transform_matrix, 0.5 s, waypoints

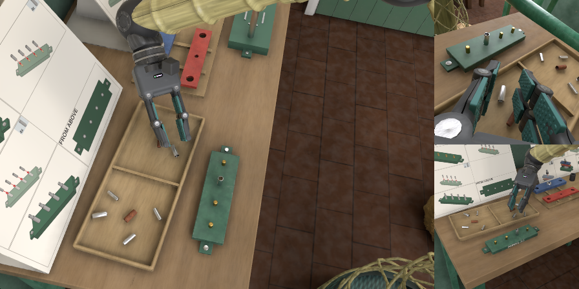R 792 62 55, -67 50 -54, 60 80 0, 30. Camera 555 418 755, 19 -47 -86, -86 -50 9
matrix: -0.431 0.601 -0.673 0.792 0.328 0.799 0.504 0.062 0.841 -0.004 -0.542 0.055; gripper: 0.030

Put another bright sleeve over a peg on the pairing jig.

matrix: -0.433 0.602 -0.671 0.792 0.327 0.799 0.505 0.063 0.840 -0.001 -0.542 0.052; gripper: 0.017
